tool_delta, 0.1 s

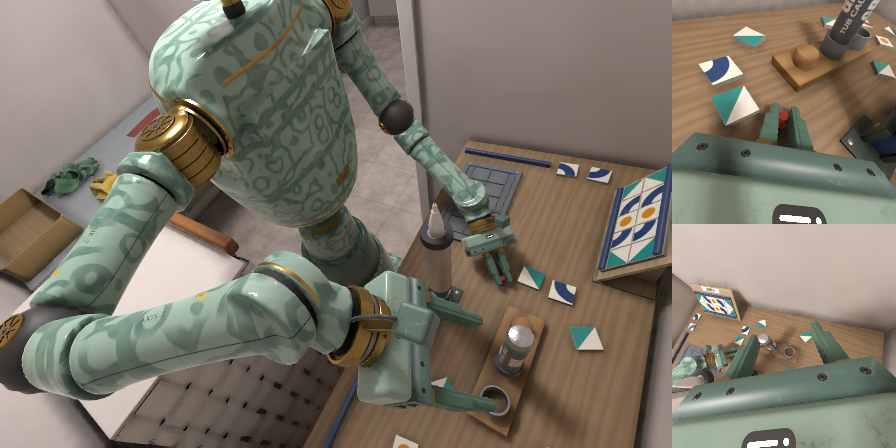R 40 382 97, 74 66 -9, -11 -1 -99, 71. L 197 816 389, 18 53 -83, -98 -1 -21, 15. Base. Camera 843, -21 77 60, 96 27 0

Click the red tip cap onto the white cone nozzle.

R500500501 L498500501500499500485 B500500500
